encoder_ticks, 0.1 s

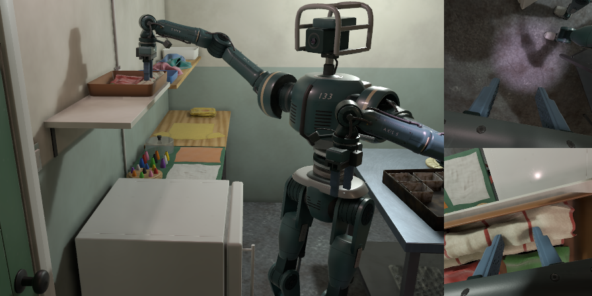R joints -20 129 16 51 -57 104 22, 402 -596 490, 3 -3 -100, 70 72 0, 45. L joints 73 70 -55 121 95 -109 -36, 368 310 294, 0 -1 -100, -100 -8 0, 56. Torso joints 502. Base. Camera 1318 918 773, -62 -72 -32, -76 65 0
1815,3512,2235,2623,1396,3227,2298,45,2882,2842,1418,3419,3130,808,1644,56,502,0,0,2048

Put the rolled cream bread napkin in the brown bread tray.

1816,3511,2234,2626,1396,3225,2299,45,2882,2842,1418,3420,3129,808,1644,56,502,0,0,2048
